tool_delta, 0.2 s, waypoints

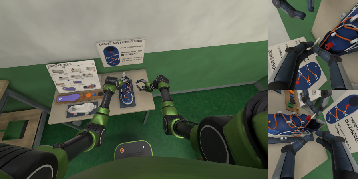R 33 826 529, -76 41 50, 7 -71 70, 13, tips 0 -16 145, 12 14 146, -12 14 147. L -72 807 551, 51 53 67, -50 82 -27, 0, tips 0 7 144, 12 -7 147, -12 -3 145. Base. Head -8 60. Camera 1003, 0 87 50, 100 0 0

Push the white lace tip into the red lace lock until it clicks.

R502499500501505490500t500500500i500500500m500500500 L494501497499501523500t500489494i500511495m500508496 B500500500
